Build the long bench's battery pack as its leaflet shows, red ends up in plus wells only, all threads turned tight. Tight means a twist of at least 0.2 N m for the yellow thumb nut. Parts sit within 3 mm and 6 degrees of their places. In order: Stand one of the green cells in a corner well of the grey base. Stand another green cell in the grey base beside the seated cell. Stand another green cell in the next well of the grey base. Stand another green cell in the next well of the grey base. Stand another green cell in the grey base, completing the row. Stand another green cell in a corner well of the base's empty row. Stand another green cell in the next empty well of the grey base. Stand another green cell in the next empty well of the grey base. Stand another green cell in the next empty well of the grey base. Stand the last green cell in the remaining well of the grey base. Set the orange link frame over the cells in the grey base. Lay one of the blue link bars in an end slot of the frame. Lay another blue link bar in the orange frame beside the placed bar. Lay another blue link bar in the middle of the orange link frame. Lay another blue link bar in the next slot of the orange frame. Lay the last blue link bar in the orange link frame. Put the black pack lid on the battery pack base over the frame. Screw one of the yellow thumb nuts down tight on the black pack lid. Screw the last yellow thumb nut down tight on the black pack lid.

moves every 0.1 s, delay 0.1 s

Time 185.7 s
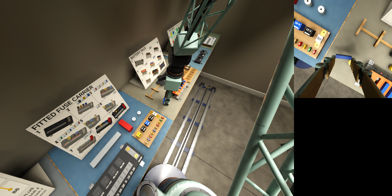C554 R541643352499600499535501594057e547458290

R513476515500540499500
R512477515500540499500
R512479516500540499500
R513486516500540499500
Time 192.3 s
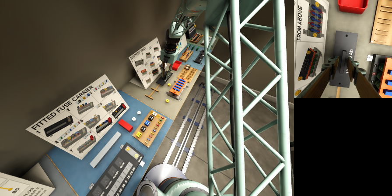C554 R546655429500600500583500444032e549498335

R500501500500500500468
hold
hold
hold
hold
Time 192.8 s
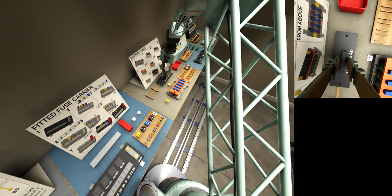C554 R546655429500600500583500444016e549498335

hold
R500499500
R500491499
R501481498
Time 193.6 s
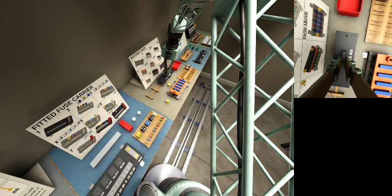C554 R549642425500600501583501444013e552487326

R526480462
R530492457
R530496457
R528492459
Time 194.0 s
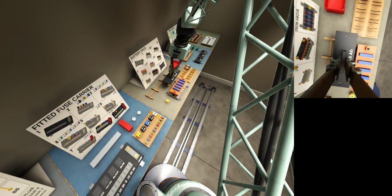C554 R561635408499600502583502444013e558475313

R524489465
R520489472
R513497482
R507508491
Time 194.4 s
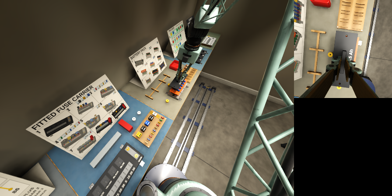C554 R570631393499600502583502444013e563468304

R502511498
hold
hold
hold
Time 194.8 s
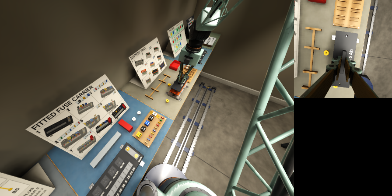C554 R571634392500600500583500444013e563469306

hold
R500501500
R500504500
R500506500
R500506500
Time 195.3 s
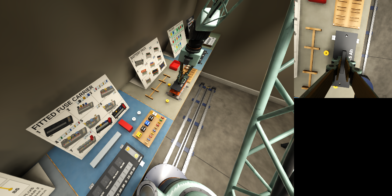C554 R571635392500600500583500444013e563470307

R500505500
R500505500
R500505500
R500505500
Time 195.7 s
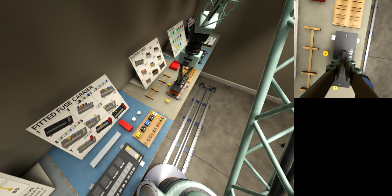C554 R571638392500600500583500444013e563471308

R500505500
R500505500
R500503500
hold
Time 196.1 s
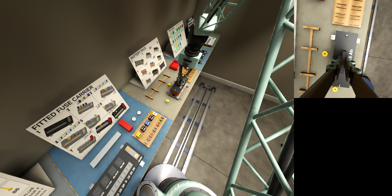C554 R571640392500600500583500444013e563472309

hold
R500500500500500500523
hold
hold
hold
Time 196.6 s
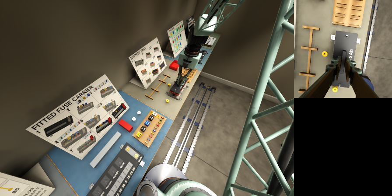C554 R571640392500600500583500444026e563472309

hold
hold
R500497500500499500500
R499486499500495500500
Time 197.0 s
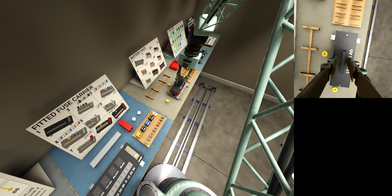C554 R571640392500600500583500444036e563472309

R497478497500489500500
R493481492500480500500
R489488486500472500500
R484491480500465500500
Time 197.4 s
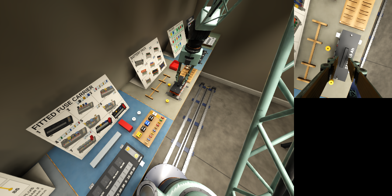C554 R568632389500600501595501470036e561467302

R480491475499461500500
R474495470499459500500
R471499466499458500500
R470500463499457500500
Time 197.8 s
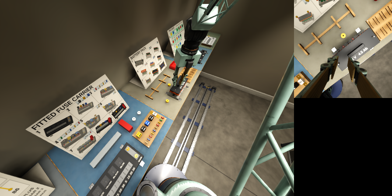C554 R558630376500600501595500532036e555460293

R471506466499457500500
R475521471499459501500
R481535478498463501500
R487539484498468501500
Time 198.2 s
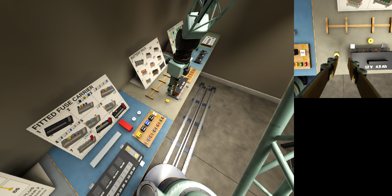C554 R547638363501600501558499581036e549459291

R490534488499474501500
R494527492499482501500
R497519496500489501500
R499509498500495500500
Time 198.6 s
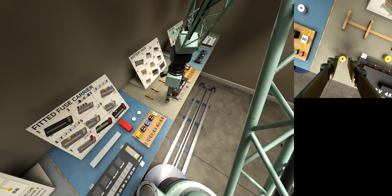C554 R544650359500600500531500595036e547464299

R500502499
hold
hold
R500507500
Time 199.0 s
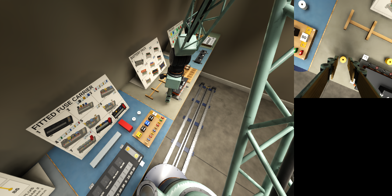C554 R544651359500600500530500595036e547465300

R501514500
R501516501500500501500
R500512500
R500507500
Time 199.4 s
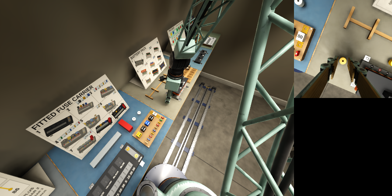C554 R544657359500600500531500595036e547468304

hold
hold
hold
R500500500500500500478
hold
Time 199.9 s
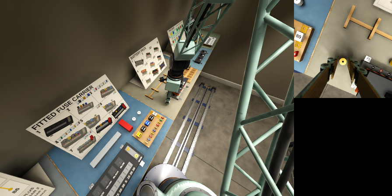C554 R544658359500600500531500595036e547468305

hold
hold
hold
hold
